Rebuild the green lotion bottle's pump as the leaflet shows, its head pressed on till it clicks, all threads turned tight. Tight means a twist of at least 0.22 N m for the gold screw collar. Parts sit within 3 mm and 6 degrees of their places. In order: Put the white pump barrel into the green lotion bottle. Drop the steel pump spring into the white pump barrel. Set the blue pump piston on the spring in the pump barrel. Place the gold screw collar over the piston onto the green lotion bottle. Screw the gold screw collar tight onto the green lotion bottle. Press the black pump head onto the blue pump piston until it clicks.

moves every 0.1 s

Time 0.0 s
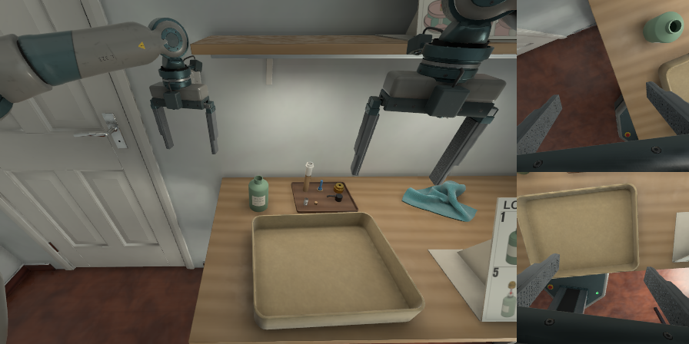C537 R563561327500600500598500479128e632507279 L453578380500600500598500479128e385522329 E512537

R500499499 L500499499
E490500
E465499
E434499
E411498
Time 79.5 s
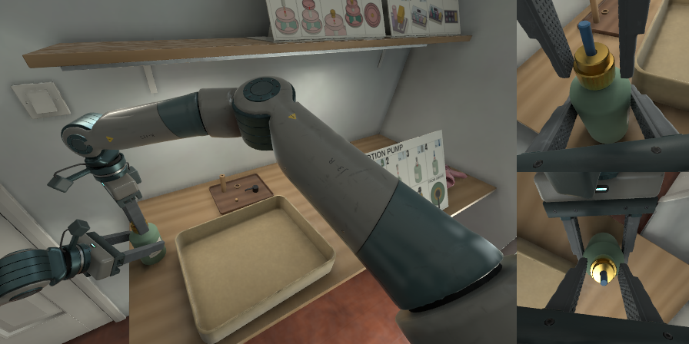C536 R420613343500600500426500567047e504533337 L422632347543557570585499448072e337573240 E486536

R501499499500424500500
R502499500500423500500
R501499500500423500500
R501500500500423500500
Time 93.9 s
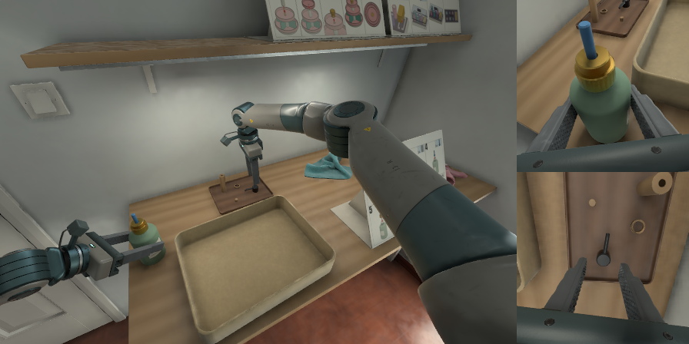C536 R496631415509600503465500594049e550548353 L422632346543558569585500447072e337573239 E486536

hold
R502502500500500500500
hold
hold
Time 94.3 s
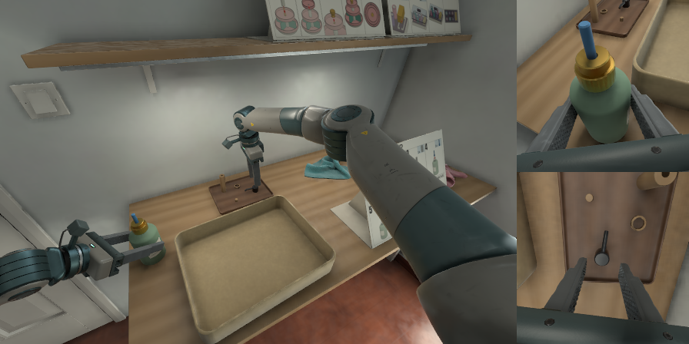C536 R497633416510599504466500594049e549549353 L422632347543558569585500447072e337573239 E486536

hold
R502506498
R503513498500501500495
R503520498
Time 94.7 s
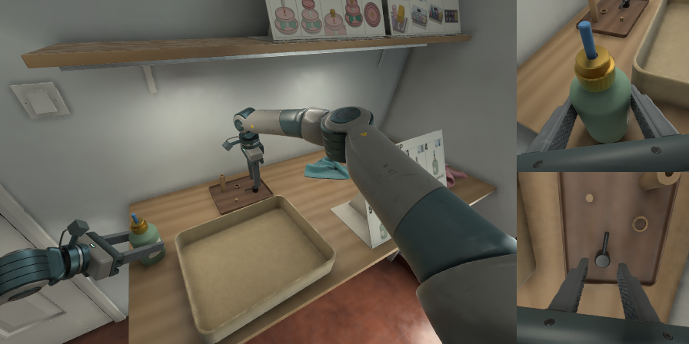C536 R498635416510599503466500594044e549550353 L422632347543558569585500447072e337573239 E486536

R502521498500501500494
R501520499
R501518498
R502512499
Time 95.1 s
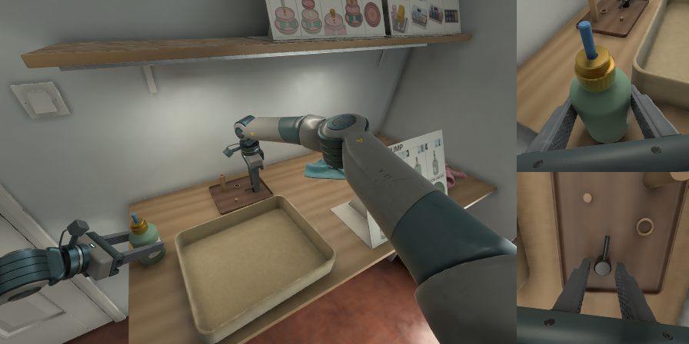C536 R498642416510599503467500594038e549554353 L422632347543558569585500447072e337573239 E486536

R502506499
hold
R501500499500500500479
hold
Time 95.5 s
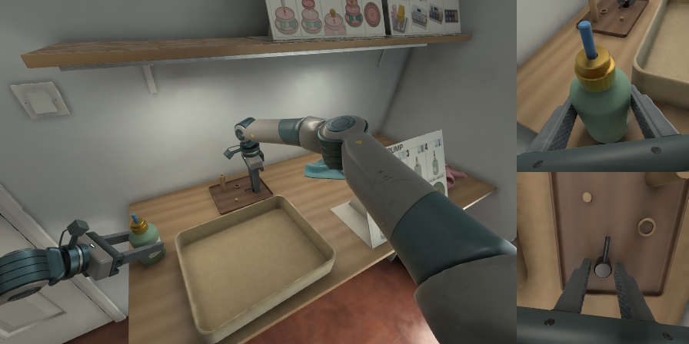C536 R498643416510599503467500594025e549555353 L422632347543558569585500447072e337573239 E486536

hold
hold
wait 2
R501488498501497500500
R501474497501492501500
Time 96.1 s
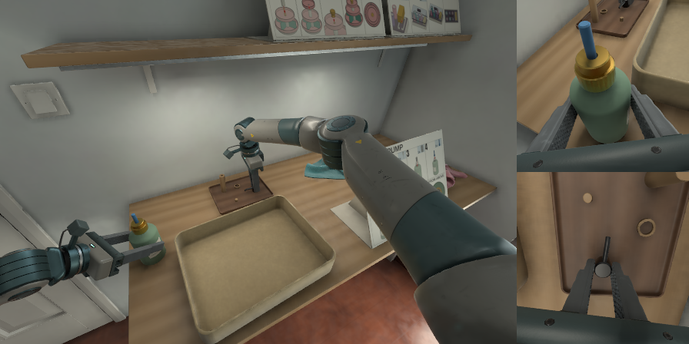C536 R498642416510599504465500594025e549555353 L422632347543558569585500447072e337573239 E486536

R498456493501479502500
R494443487501465503500e521462499
R485438478501454503500
R478438471501449502500
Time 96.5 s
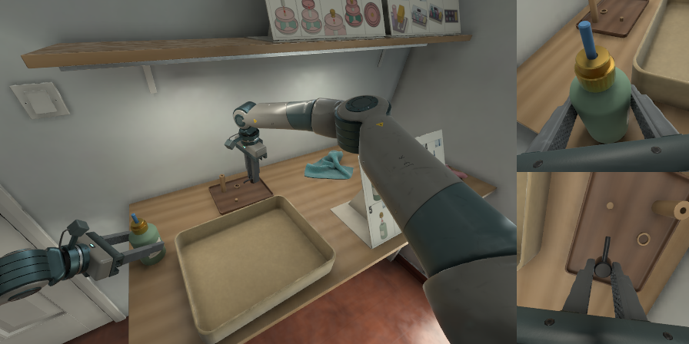C536 R495625412505600508435497576025e555544353 L422632347543558569585500447072e337573239 E486536

R469444462501448501500
R463451457502449501500
R457459452502451501500
R453465450502454500500
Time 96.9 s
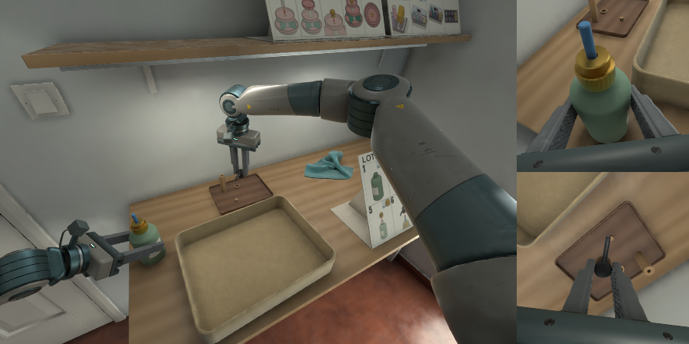C536 R483611399499599512405496531025e559534351 L422632347543558569585500447072e337573239 E486536

R451471449502457500500
R449476448502459499500
R447480447503461499500
R447483447503463499500
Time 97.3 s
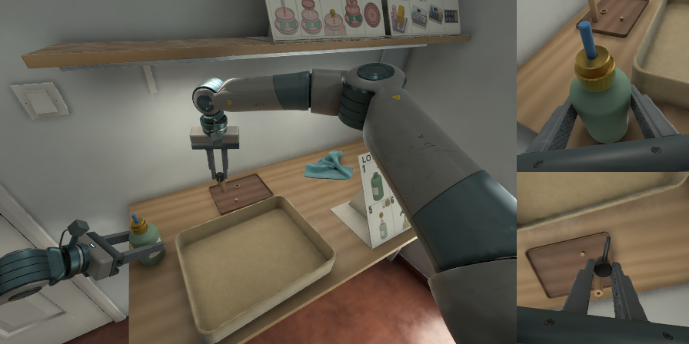C536 R467603384495599513401497487025e553529350 L422632347543558569585500447072e337573239 E486536

R445485446502465499500
R445488446502466499500
R445489447501467499500e456495492
R445491447501468499500e453495490
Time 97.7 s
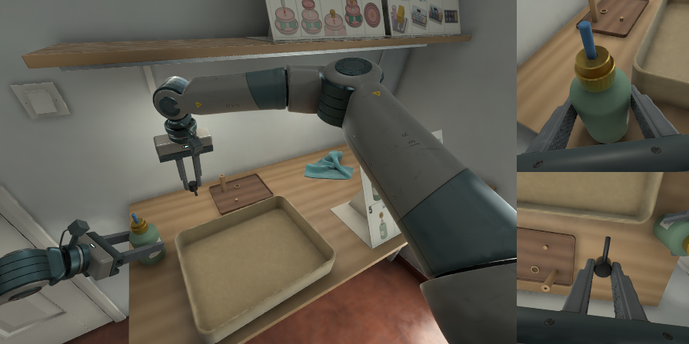C536 R449600368492599513412499452025e541527348 L422632347543558569585500447072e337573240 E486536

R444491448501469499500
R443492448501469499500
R443493449500470498500
R445494452499472498500
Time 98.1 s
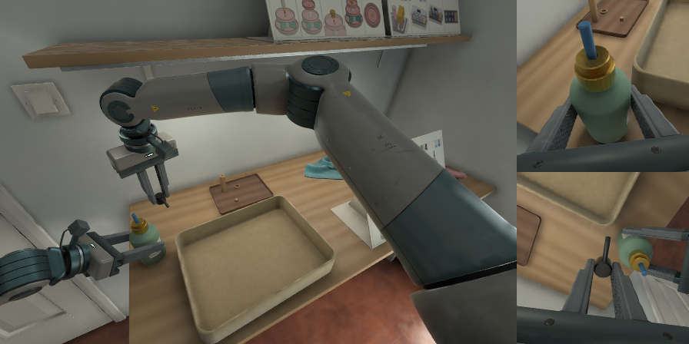C536 R431597352490599510433501426025e526526344 L422632347543558569585500447072e337573240 E486536

R453496461498476497500
R463497471497482498500
R478498482498489498500
hold
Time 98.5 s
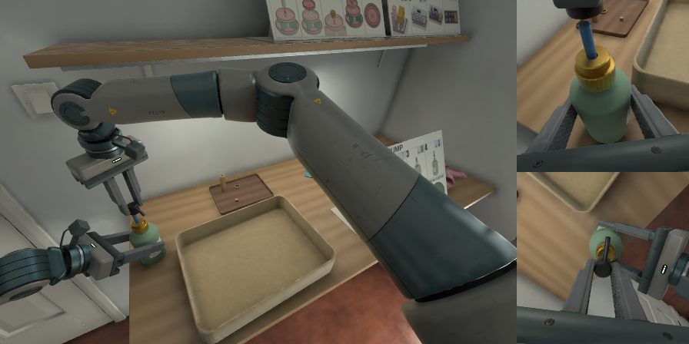C536 R421597344491599506448500415025e512527339 L423632347543558569585500447072e337573240 E486536

R497498496
hold
hold
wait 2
R502501500500499501500
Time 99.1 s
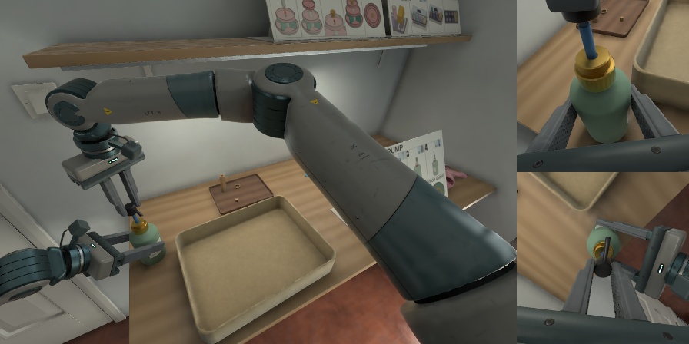C536 R419597343491599506449501414025e511527339 L422632347543558569585500447072e337573240 E486536

R502504500500498501500
R502506500
R501507500500498501500
R501506500
